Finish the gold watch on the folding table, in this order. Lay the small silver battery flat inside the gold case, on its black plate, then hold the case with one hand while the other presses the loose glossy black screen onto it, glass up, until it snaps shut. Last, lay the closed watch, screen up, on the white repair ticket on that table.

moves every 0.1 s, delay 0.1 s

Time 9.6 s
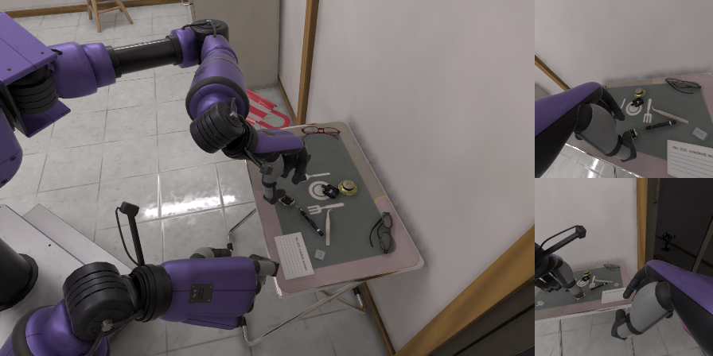C550 R485685341513576563598499480019t529550696i529615698m511576630r483570615l462568604e357690239 L515698401517598488435502424019t529450696i529385698m511424630r483430616l463432605e453639501

R499515501499499499500e504530508 L500515501e507521494
R499511501e505528507 L500511501e508520494
R499507501e504521508 L500507500e507516493
Re501514509 L499503500500500499500
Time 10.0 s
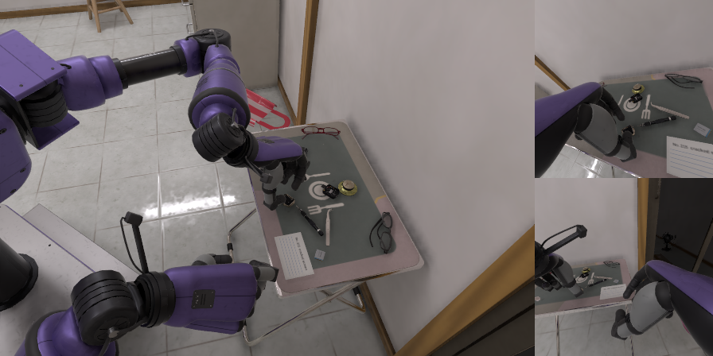C550 R485691341514577563598498481019t529550696i529615698m511576630r483570615l462568604e359703242 L515704401517598488435502424019t529450696i529385698m511424630r483430616l463432605e455647501

L499498500
hold
R500502500 L500502500500500501500
hold
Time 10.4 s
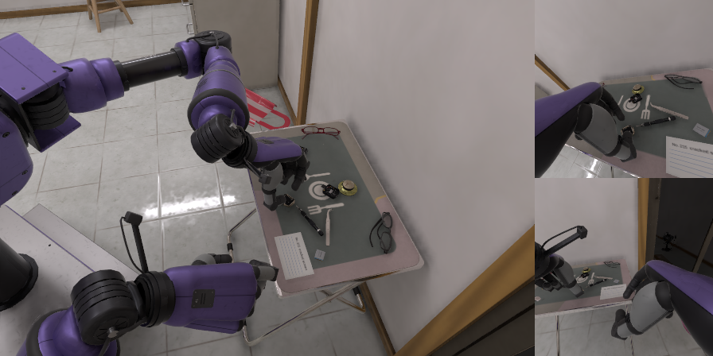C550 R485691341513577563598498481019t529550696i529615698m511576630r483570615l462568604e359706244 L515704401518598488435503424019t529450696i529385698m511424630r483430616l463432605e455648501

hold
L499504501
L499509501
L499512501
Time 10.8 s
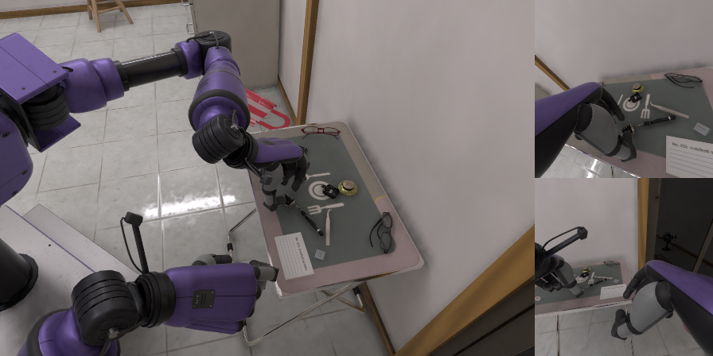C550 R485691341513577563598498481019t529550696i529615698m511576630r483570615l462568604e359706244 L515706401517598488435502424019t529450696i529385698m511424630r483430616l463432605e455648501

L499511501
L499508501499499500500
L499506501
L499504501500500500500
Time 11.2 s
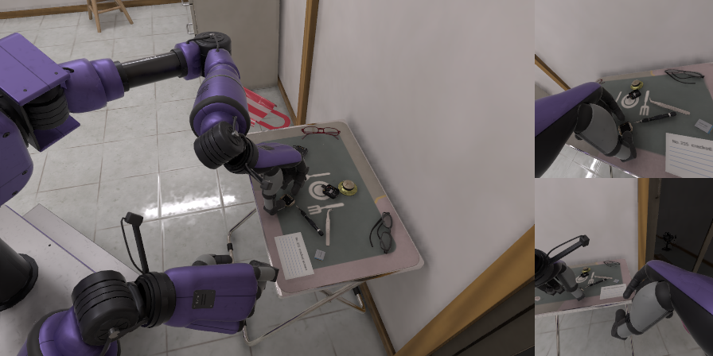C550 R485691341513577563598498481019t529550696i529615698m511576630r483570615l462568604e359706244 L515710402517598488435502424019t529450696i529385698m511424630r483430616l463432605e454650502

hold
L500500500
hold
hold
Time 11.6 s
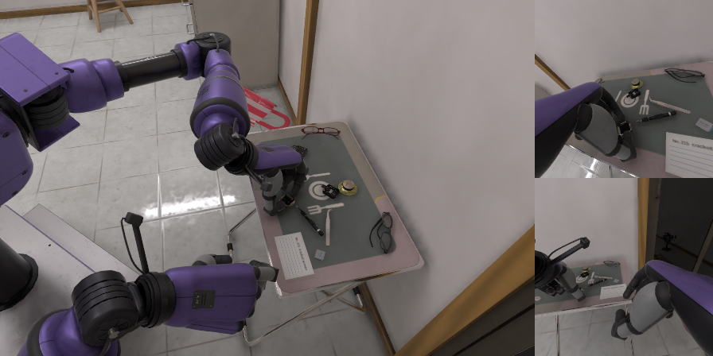C550 R485691341513577563598498481019t529550696i529615698m511576630r483570615l462568604e359706244 L515711402517598488435502424019t529450696i529385698m511424630r483430616l463432605e454650502

hold
L499499500t500496500i500505500
Lt500495500
Li501506499
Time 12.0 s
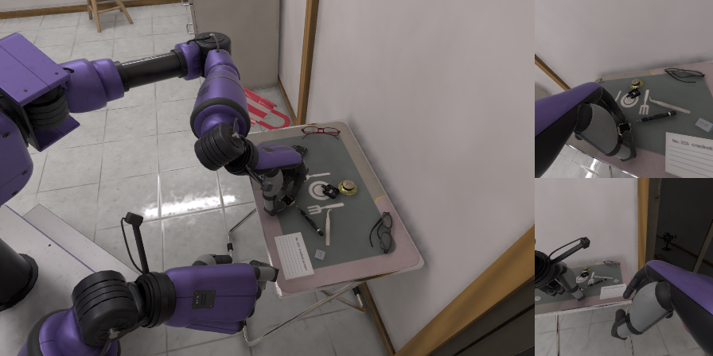C550 R485691341513577563598498481019t529550696i529615698m511576630r483570615l462568604e359706244 L515711402517598488435502424018t529449696i529386698m511424630r483430616l463432605e454650502

Lt500497499i501506499
Lt500502499
Lt500501499i500501499m500500499r500500499l501500499
Lt500497499i500502499m500500495r500499496l501499496
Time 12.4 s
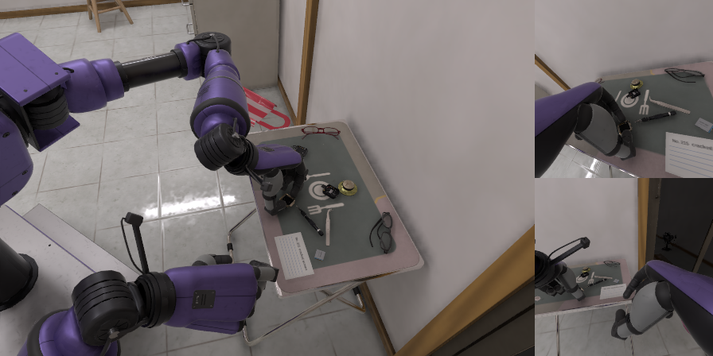C550 R485691341513577563598498481019t529550696i529615698m511576630r483570615l462568604e359706244 L515711402517598488435502424013t529447696i530392698m511424630r483430616l463432604e454650502

Li500502499m500501494r500500495l501499495
Lt501494499i501504499m500500494r500500495l501499496
Lt501494498i501505498m500500494r500500495l501499496
Lt501494498m500500494r500499495l501499496
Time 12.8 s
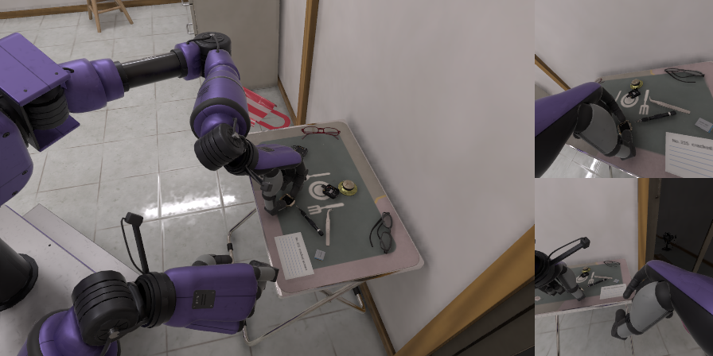C550 R485691341513577563598498481019t529550696i529615698m511576630r483570615l462568604e359706244 L515711402517598488435502424012t529446696i531392697m511424623r483430610l463430599e454650502

Li500505498m500500495r500499495l501499496
Lm500500495r500499495l500499496
Lm500500495r499499495l500499496
L499497501i501505499m500499495r499499495l500499496
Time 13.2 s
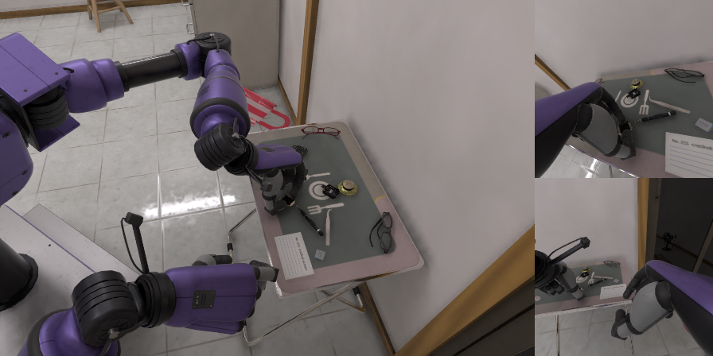C550 R485691341513577563598498481019t529550696i529615698m511576630r483570615l462568604e359706244 L515711402517598488435502424012t529446696i530392697m511424615r483429604l463429593e454650502

L499495500500501500500
L498494498500504500500m500498497r500498497l500499497
L498494496500509500500t500498499i500502499m500498499r500497499l500499499
L497495494500513500500m500499501l500500501
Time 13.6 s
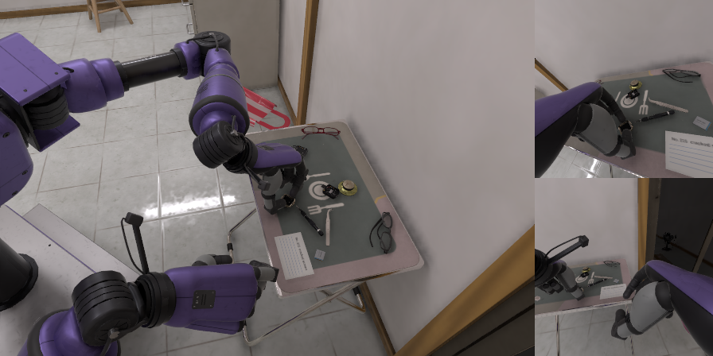C550 R485691341513577563598498481019t529550696i529615698m511576630r483570615l462568604e359706244 L515710401516598487432502427011t530445695i530393698m511422611r483428599l462427589e454650502

L496495493499516500500t500497500i500503499
L495496491499518499500t500496499m500499500r499499499l501500500
L495496491499518499500i501504498
L495497490498518499500t501495499i501505498m500500498
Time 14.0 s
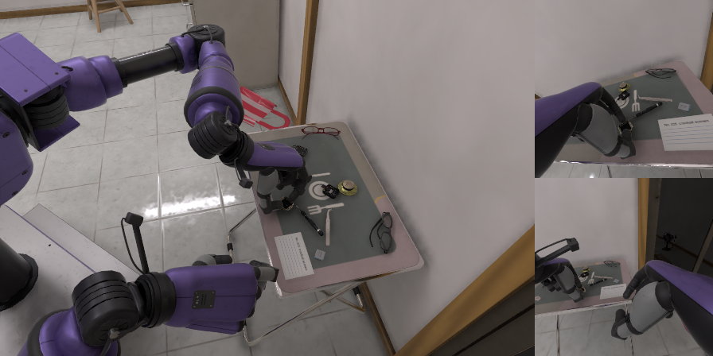C550 R485691341513577563598498481019t529550696i529615698m511576630r483570615l462568604e359706244 L513708397513598485416502446011t530445695i530393698m511421611r482426599l462427590e450647508

L496498490498517500500m500500499r500499499
L496498490498517500500t501494499i501506498l500500499
L496499490498518499500t500494498
L495499491498518499500
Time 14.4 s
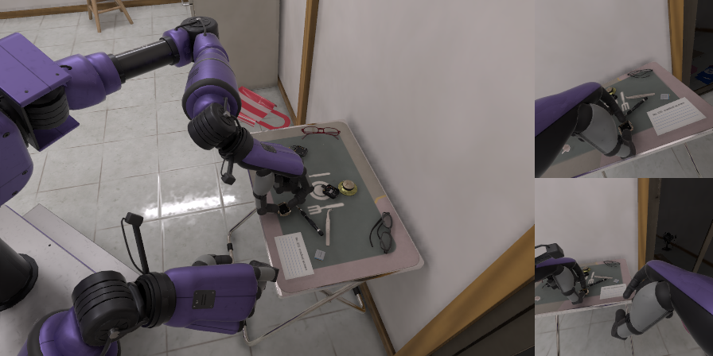C550 R485691341513577563598498481019t529550696i529615698m511576630r483570615l462568604e359706244 L512708392507598482405502470011t530445696i530393698m511421610r483425598l461427589e444644514

L495499490498517499500
L496499490498517499500
L496500490498517500500
L497501492498515500500
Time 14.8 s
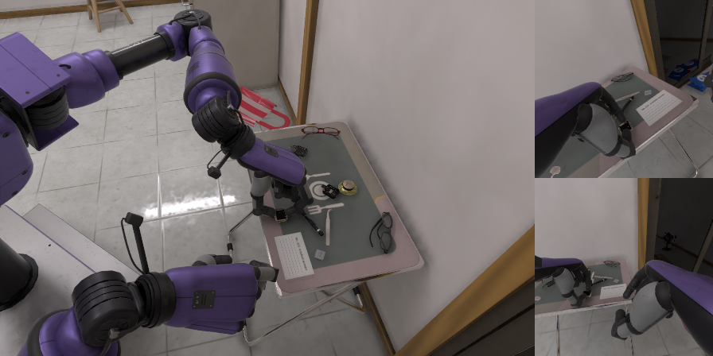C550 R485691341513577563598498481019t529550696i529615698m511576630r483570615l462568604e359706244 L510709387502598481400502497011t529445696i530393698m511421610r482425598l461427589e439641519

L497502493497513499500
L497501495497510499500
L497501497498507499500
L499501498
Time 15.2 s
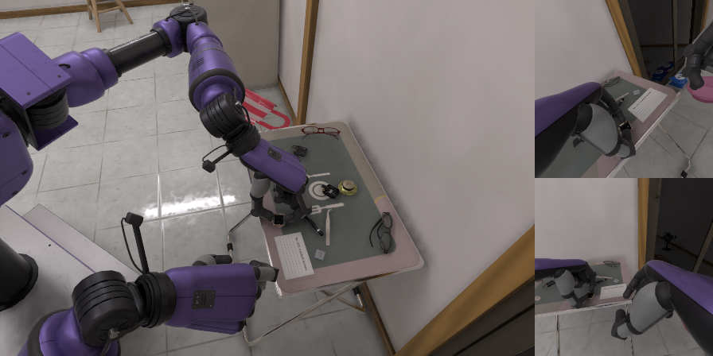C550 R485691341513577563598498481019t529550696i529615698m511576630r483570615l462568604e359706244 L508710384498598480401502516011t529445696i530393698m511421610r482425598l461427589e435639523

L499503500499501500500
L499503500499500500500
L499502501
hold
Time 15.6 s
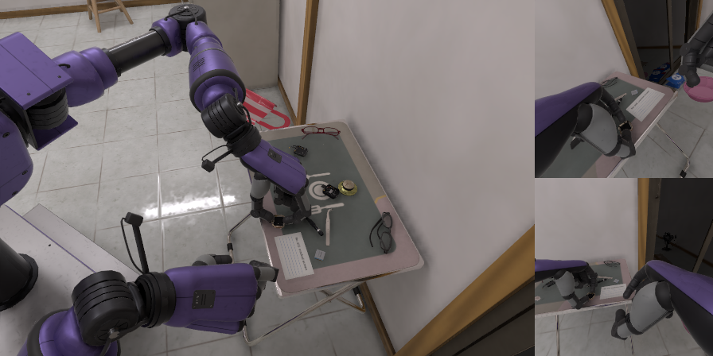C550 R485691341513577563598498481019t529550696i529615698m511576630r483570615l462568604e359706244 L508711384498598479402502518011t529445696i530393698m511421610r482425598l461427589e434639523

Lt501496499i501505498
Lt500499500i500502500
Lt500501500i500499500
Lt500502500i500498500
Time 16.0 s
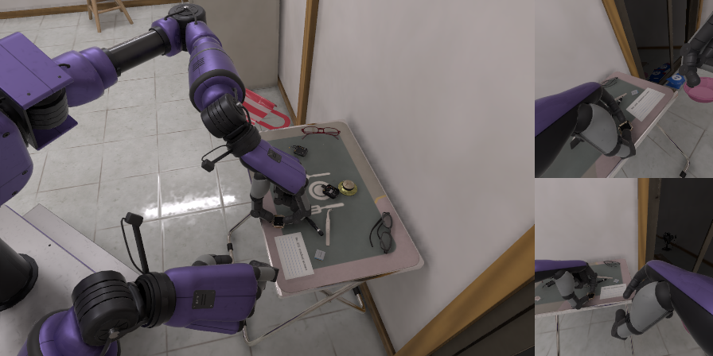C550 R485691341513577563598498481019t529550696i529615698m511576630r483570615l462568604e359706244 L508711384498598479402502518011t530445695i530393698m511421610r482425598l461427589e434639524

Lt500504500i500496500
Lt499506501i499495500
Li499496500
Lt500501500m500501505r500501503l500501503
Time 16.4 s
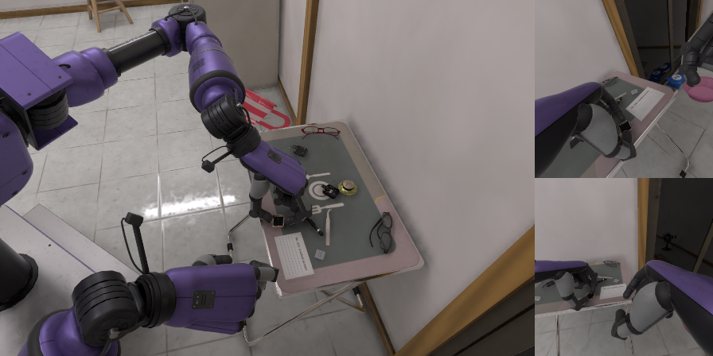C550 R485691341513577563598498481019t529550696i529615698m511576630r483570615l462568604e359706244 L508711384498598479402502518019t529449696i530388698m511421610r482425598l461427589e434639523

Lm500502512r500503507l502505505
Lm500503513r500502506l501502507
Lm500500510r500502510l502504507
Lm500500507r500502508l501501509
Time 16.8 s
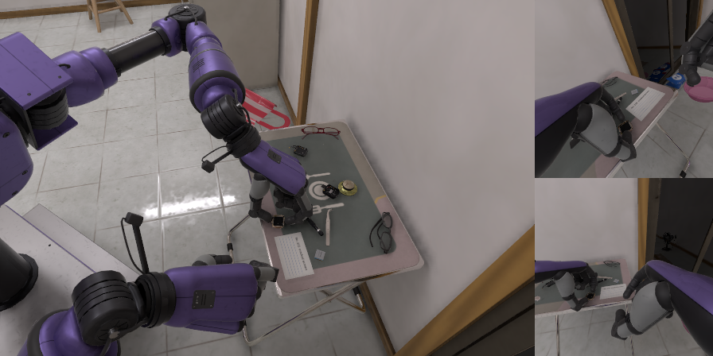C550 R485691341513577563598498481019t529550696i529615698m511576630r483570615l462568604e359706244 L508711384498598479402502518018t529449695i529386698m511424623r483428605l462431595e434639523

Lr500502508
Lm500500503r500500504l501500503
Lm500500502r500500503l501499502
hold
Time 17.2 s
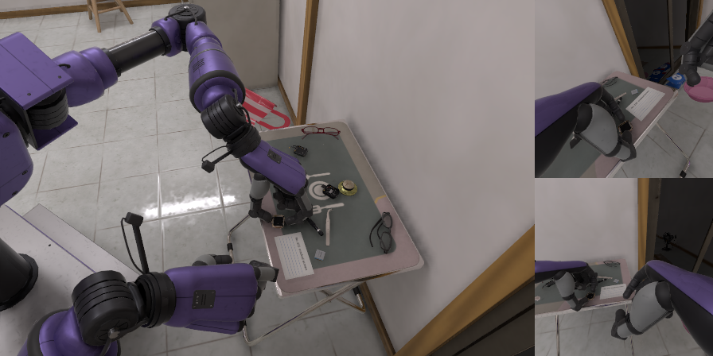C550 R485691341513577563598498481019t529550696i529615698m511576630r483570615l462568604e359706244 L508711384498598479402502517018t529449695i529386698m511424629r483430614l463432603e434639523

hold
hold
L500499501
hold
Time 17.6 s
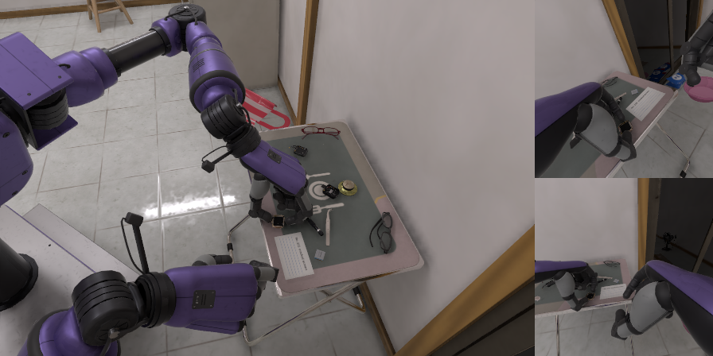C550 R485691341513577563598498481019t529550696i529615698m511576630r483570615l462568604e359706244 L508711384498598479402502517018t529449695i529386698m511424629r483430616l463431604e434639523

hold
hold
L500491500
L501484500
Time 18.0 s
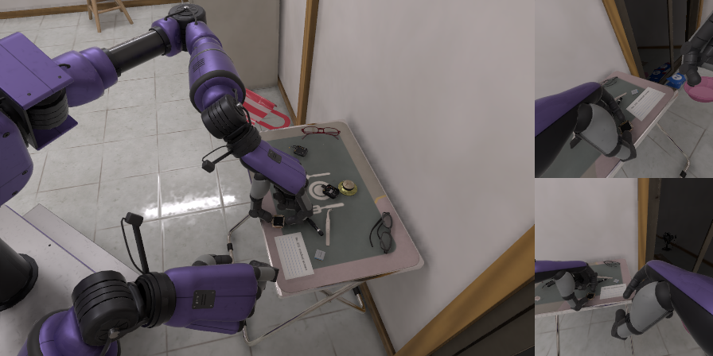C550 R485691341513577563598498481019t529550696i529615698m511576630r483570615l462568604e359706244 L508711384498598479402502517018t529449695i529386698m511424629r483430616l463431604e434639524

L504479495501501499500
L510481488502502499500t500496500i500504499e523508480
L522488476504504499500t501495499i501505498m500500499r500500499l500500499
L532494464506506498500t500497500i500504499m500500501r499500500l500501500
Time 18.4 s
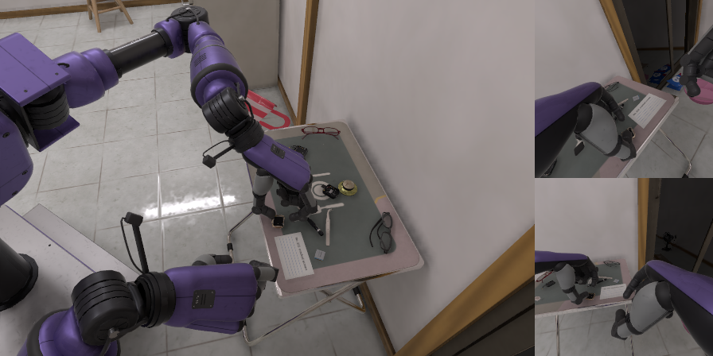C550 R485691341513577563598498481019t529550696i529615698m511576630r483570615l462568604e359706244 L512704381499598481402503519015t529447695i529388698m511424629r483430616l463431604e437639521

L535497460507507497500t500497499i501505498m500500499r500500498l500500499
L534498461506506496500t501491497i502510496m500500495r500500495l501499496
L531499465505505495500t500501500i500501500m500499500r500500501l501500500
L527501469504504495500t500497500i500504500m500499498r500499498l501500498
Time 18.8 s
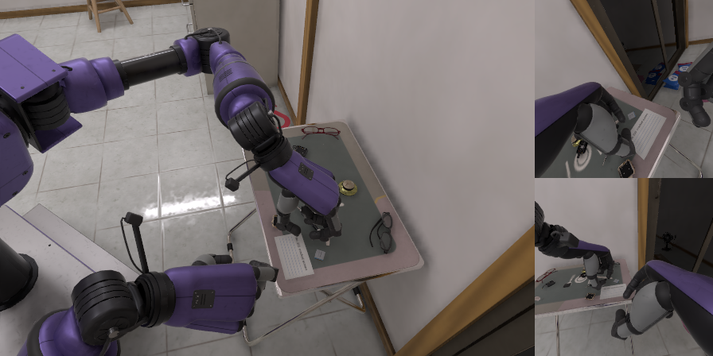C550 R485691341514577563598498481019t529550696i529615698m511576630r483570615l462568604e359706244 L527703366498600491404501529003t530440693i531396695m511424626r483430612l463431601e454646502

R500500500500500500500 L521503476502503495500t499505502i499495503m499500504r500500503l500501503e519509467
R499499500 L515503483501503495500i499496502l500500502
L507502492
R499499501 L501501498
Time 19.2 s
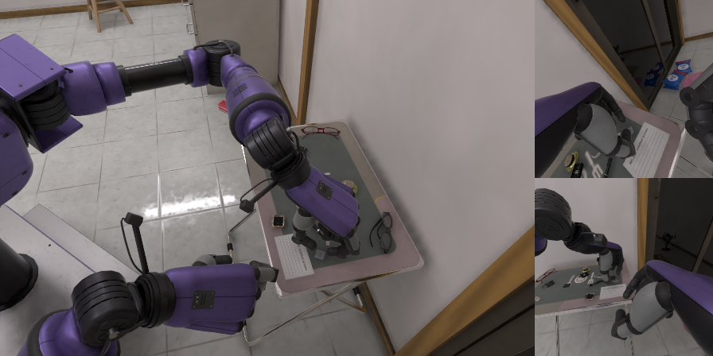C550 R485691341514576563598498481019t529550696i529615698m511576630r483570615l462568604e359706244 L536705357501600496406502535010t529444695i530391698m511424630r483430615l462432604e463649489

hold
hold
L499505500
L499510500
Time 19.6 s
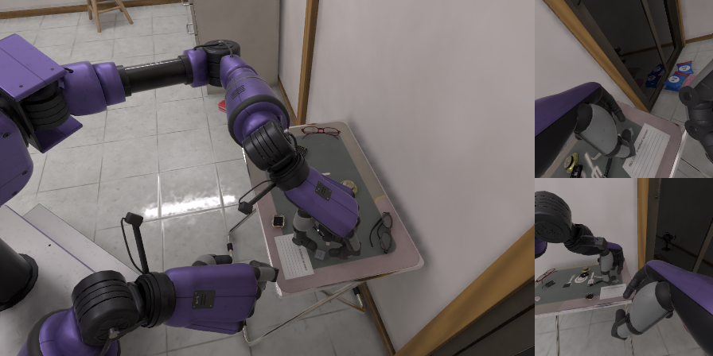C550 R485691341514577563598498481019t529550696i529615698m511576630r483570615l462568604e359706244 L536705357503600495406505534011t529445695i530391698m511424630r483430615l462432604e463649489

L498514501
L498512501
L499509501i501500500l501500500
L500507500
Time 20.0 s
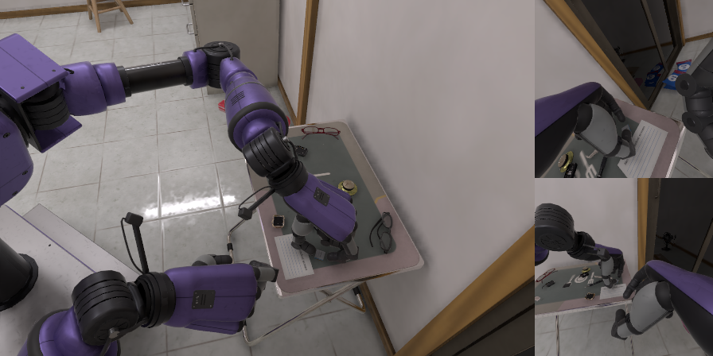C550 R485691341514577563598498481019t529550696i529615698m511576630r483570615l462568604e359706244 L536711357503600495406505534011t529445695i530391698m511424630r483430615l462432604e462651490

L499505500
L499502500i499500500
Lt500500501
Li498500500
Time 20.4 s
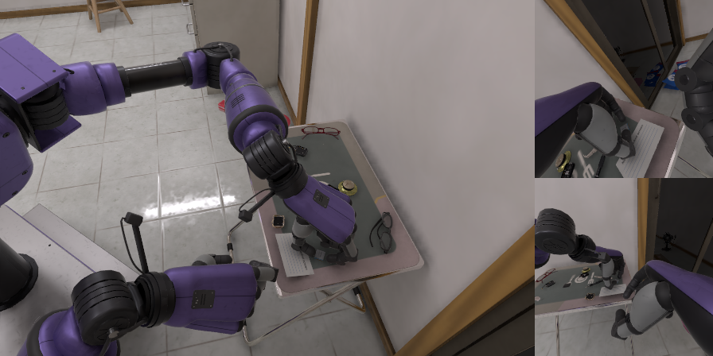C550 R485691341514577563598498481019t529550696i529615698m511576630r483570615l462568604e359706244 L536712357503600495406505534011t529445695i531391698m510424630r483430616l463432604e462652490

hold
Lt501501501
Lt500497501i500504500
Lt500496500i500505500
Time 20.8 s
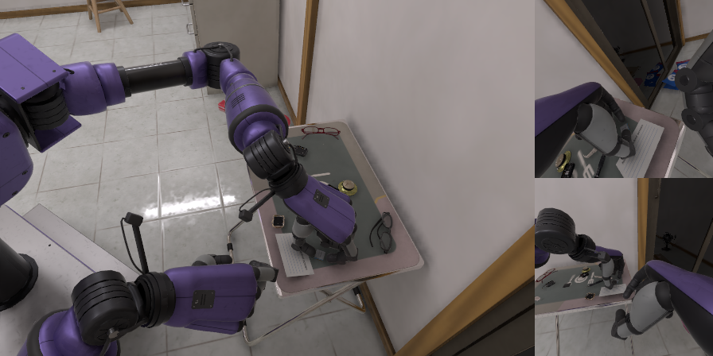C550 R485691341514577563598498481019t529550696i529615698m511576630r483570615l462568604e359706244 L536712357503600495406505534011t529445695i530391698m511424630r483430616l463432604e462652490

Lt500496500
L499501500t500497500i501505500m500499501
hold
L498500500t500498500i500505500
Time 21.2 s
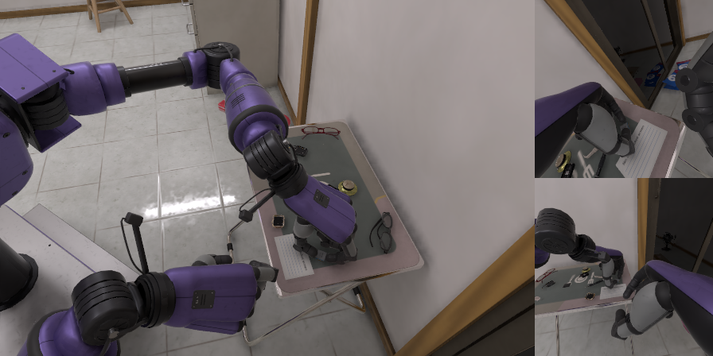C550 R485691341514577563598498481019t529550696i529615698m511576630r483570615l462568604e359706244 L536712357503600495406505534004t529440696i531395698m511425630r483430616l463432604e462652490

Lt500497500i500505500
Li500505500
L499501501t500501499i500502499
Lt501499499i501504498m500500497r500499497l500500497
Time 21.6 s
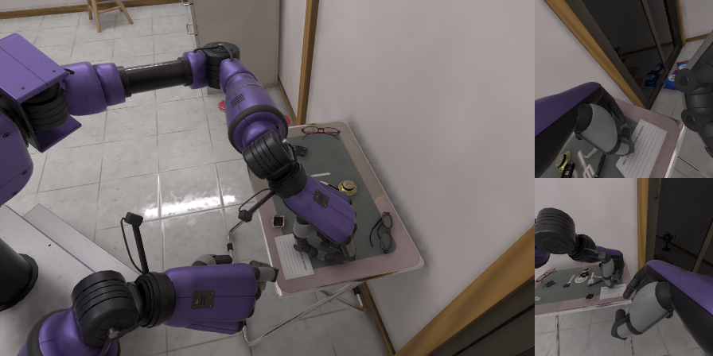C550 R485691341514577563598498481019t529550696i529615698m511576630r483570615l462568604e359706244 L536712357503600494406505534002t529439696i531397699m511424630r483430616l463432604e462652490

Lt501497498i501505497m500501494r500500495l501500495
Lr500500495l501499495
Lt500495498m500500494r500500495l501499496
Lt500496499m500500494r500499495l501499496
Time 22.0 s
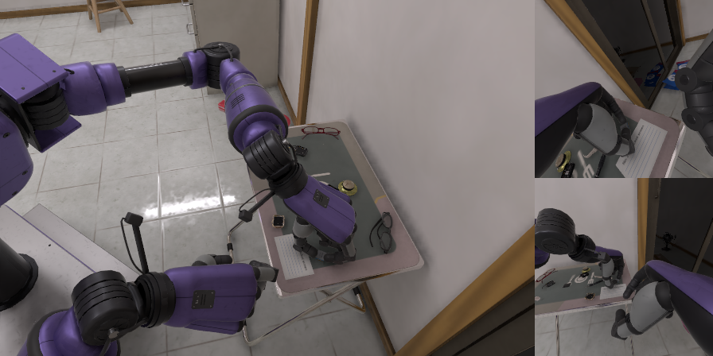C550 R485691341514577563598498481019t529550696i529615698m511576630r483570615l462568604e359706244 L536712357503600495406505534002t529440695i531398698m511425624r483430610l463431599e462652490

Lm500500494r500499495l501499496
L499499500m500500495r499499495l501499496
L499496500m500500495r499499495l500499496
L499492501m500499495r499499495l500499496
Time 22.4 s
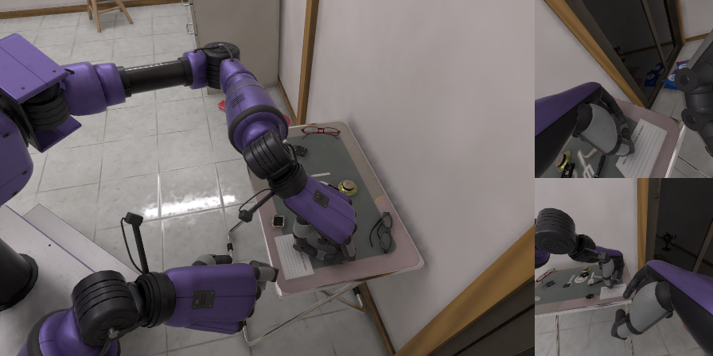C550 R485691341514577563598498481019t529550696i529615698m511576630r483570615l462568604e359706244 L536712357503600495406505534003t529440696i531398698m511425616r483429604l463429594e462652490

L497484503500499500500
L493479506500498500500t501495498m500498497r500498497l500499497
L484481515500496500500
L476486523501494500500m500498498r499497498l500499499
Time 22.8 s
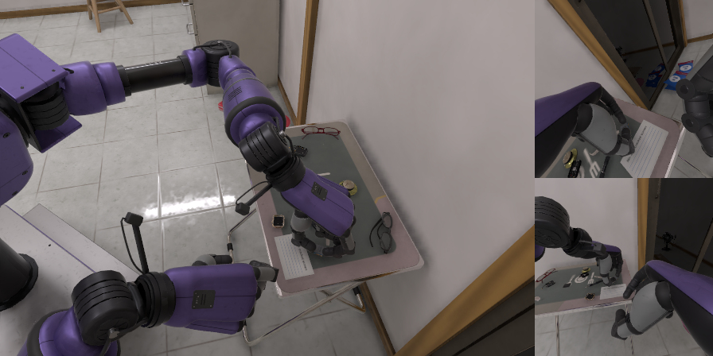C550 R485691341514577563598498481019t529550696i529615698m511576630r483570615l462568604e359706244 L534706359504600494405505532004t529440696i531398698m511423611r483427599l462428590e462650491

L471493529501492501500
L470498529501492502500e491495515
L470501530501493502500
L471500529502493502500
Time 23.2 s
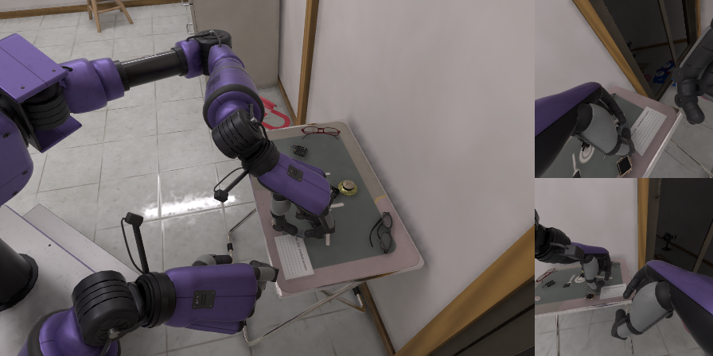C550 R485691341513577563598498481019t529550696i529615698m511576630r483570615l462568604e359706244 L521703370506600494402507520004t529440696i531398698m511421610r482426598l461427589e455647501

L473502527502493503500
L478505523502494503500
L483508518502495503500
L488508512502497503500
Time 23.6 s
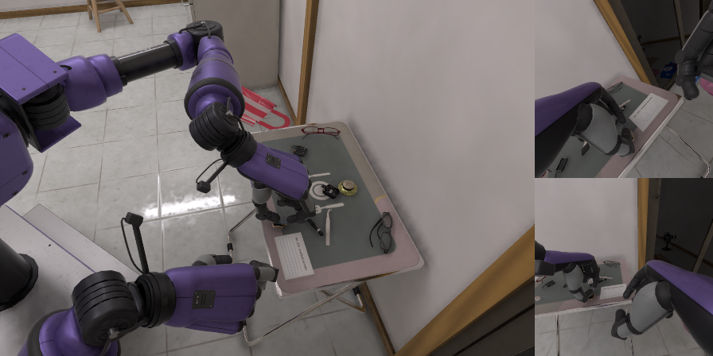C550 R485691341513577563598498481019t529550696i529615698m511576630r483570615l462568604e359706244 L511705380506600494401507511004t529440696i531398698m511421610r482426598l461427589e449645510

L494505507
hold
hold
hold
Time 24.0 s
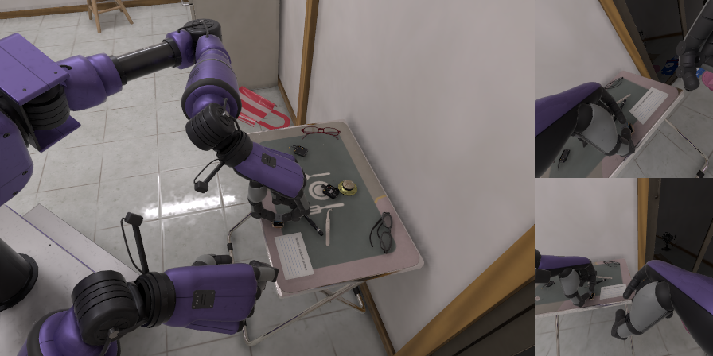C550 R485691341514577563598498481019t529550696i529615698m511576630r483570615l462568604e359706244 L508707383504600496401505509004t529440696i531398698m511421610r482426598l461427589e447644511

L499501501501498501500
L499503501500496501500
L499505501
L499505501500499500500
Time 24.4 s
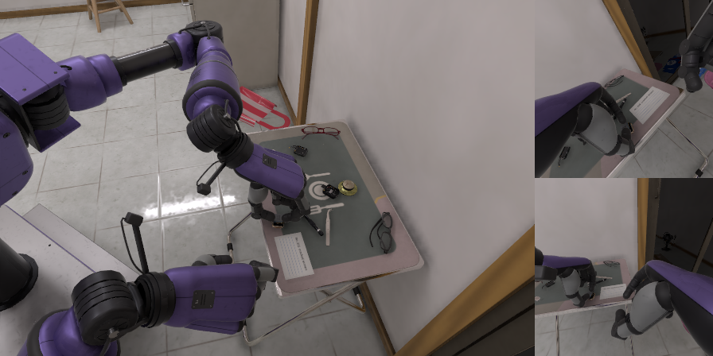C550 R485691341514577563598498481019t529550696i529615698m511576630r483570615l462568604e359706244 L508708383503600496400503505004t529440696i531398698m511421610r482426598l461427589e448645510

L499503500
L499501500
hold
Lt500496499i500503499
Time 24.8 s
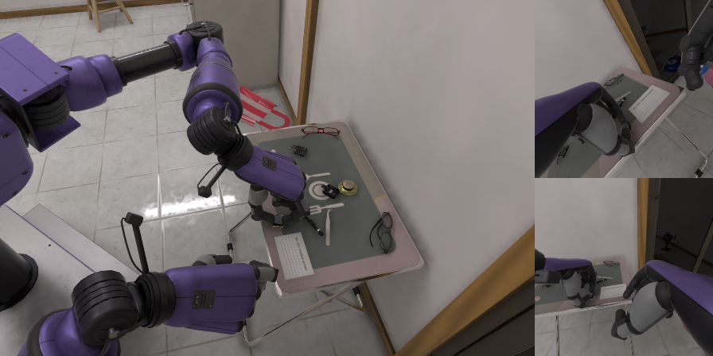C550 R485691341514577563598498481019t529550696i529615698m511576630r483570615l462568604e359706244 L508709383503600496400503505004t529440696i531398698m511421610r482426598l461427589e448645510

Lt500499500i500501500
Lt500501500i500499500l500500501
Lt500503500i500498500l500500501
Lt500504500i500496500l501500500
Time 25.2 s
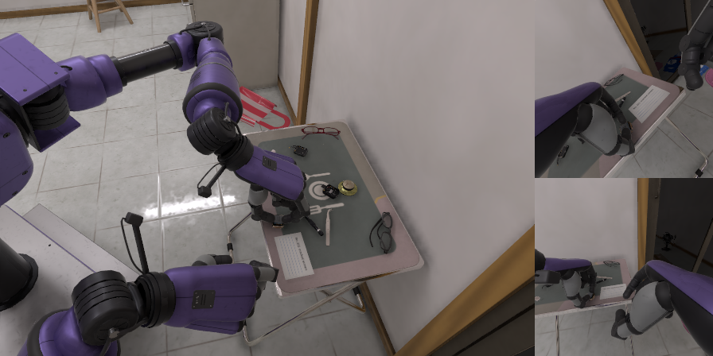C550 R485691341514577563598498481019t529550696i529615698m511576630r483570615l462568604e359706244 L508709383503600496400503505005t529440696i531397698m511421610r482426598l461427589e448645510

Lm500502508r500503507l501501503
Lt500501500i499497500m500503513r500502506l502505506
Lm500503513r501504507l502503510
Lm500500510r500501509l501500506
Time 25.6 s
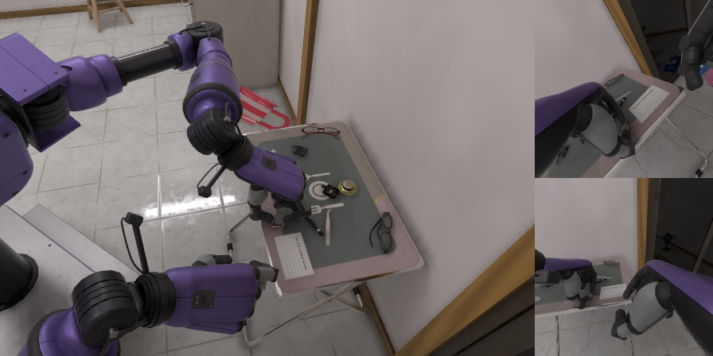C550 R485691341514577563598498481019t529550696i529615698m511576630r483570615l462568604e359706244 L508709383503600496400503505009t529444696i530393698m511424620r482428604l462431594e448645510

Lm500500504r500501508l501500505
Lm500499504r500499506l501500503
Lm500499503r500500504l500500503
Ll501500503
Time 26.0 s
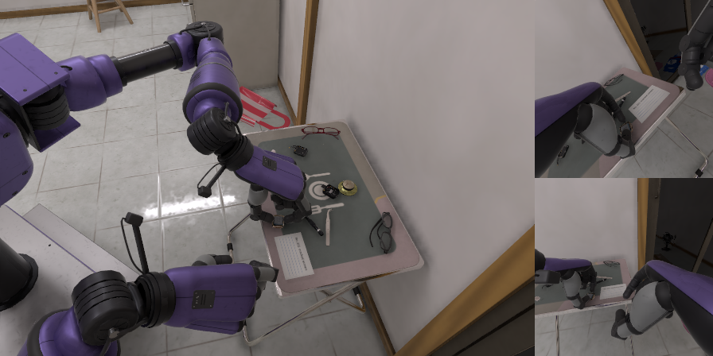C550 R485691341514577563598498481019t529550696i529615698m511576630r483570615l462568604e359706244 L508709383503600496400503505009t529444696i530392698m511425627r483430613l462431601e448645510

L500498501500499500500t500504500i500496500l501501502
L502490505t500506500i499495500m499500501
L505481512500498500500
L511482526500495500500
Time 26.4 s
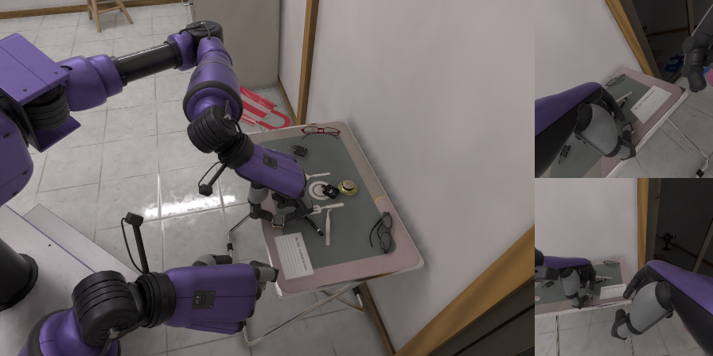C550 R485691341514577563598498481019t529550696i529615698m511576630r483570615l462568604e359706244 L509707384503600496400503504016t529448696i529387698m511424629r483430616l463431604e448645510

L517489538500493500500
L520497544500492500500
L520498545500491500500
L520498544501491499500
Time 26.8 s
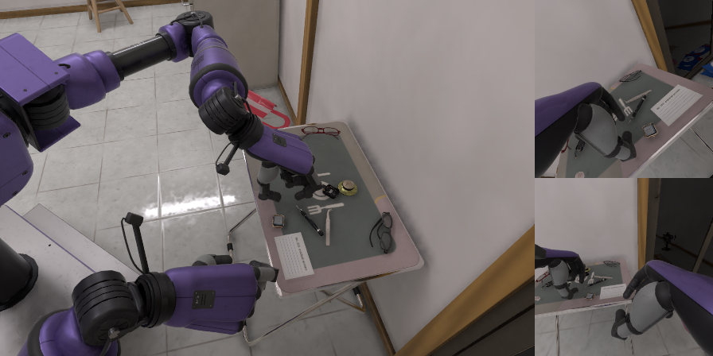C550 R485691341514577563598498481019t529550696i529615698m511576630r483570615l462568604e359706244 L516703400503600496400503493018t529449696i529387698m511424630r483430616l463431604e441641518

L520498544501492499500
L517500540501493499500
L514501535501493499500
L511503526501494499500
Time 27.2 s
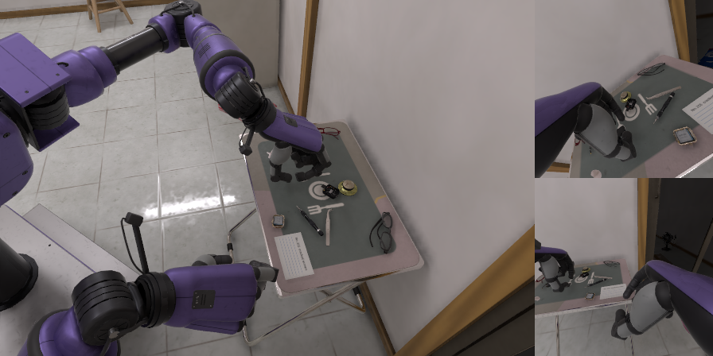C550 R485691341514576563598498481019t529550696i529615698m511576630r483570615l462568604e359706244 L524703418503600497402503483018t529449696i529387698m511424630r483430616l463431604e432636526

L508504519501496499500
L504502510
hold
L499499500501499499500
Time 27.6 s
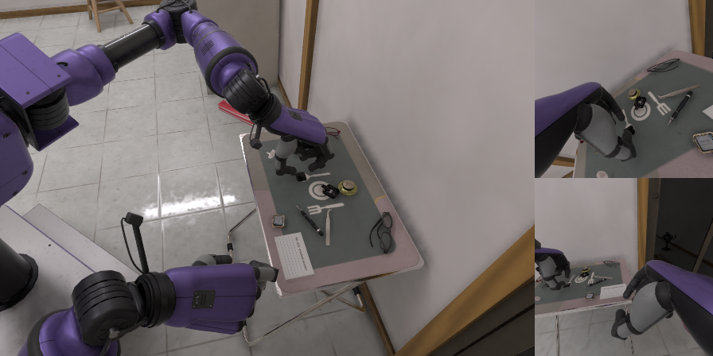C550 R485691341514577563598498481019t529550696i529615698m511576630r483570615l462568604e359706244 L527705425504600497402503478018t529449696i529387698m511424630r483430616l463431604e428634528

hold
hold
L499504500
L499509500
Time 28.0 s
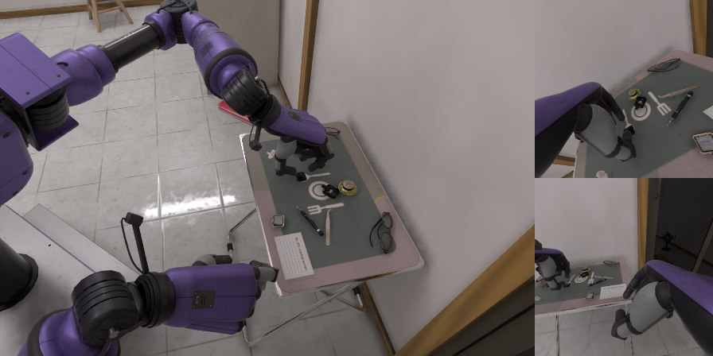C550 R485691341514577563598498481019t529550696i529615698m511576630r483570615l462568604e359706244 L527705425504600498403504477018t529449696i529387698m511424630r483430616l463431604e428635528

L499513501
L499513501
L499509501
L499507501
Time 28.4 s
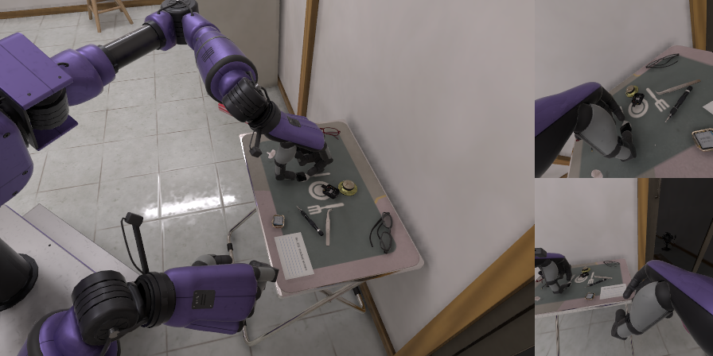C550 R485691341514577563598498481019t529550696i529615698m511576630r483570615l462568604e359706244 L527711425504600498403503477018t529449696i529387698m511424630r483430616l463431604e428635528

L499504500
L499502500
L499501500
hold
hold
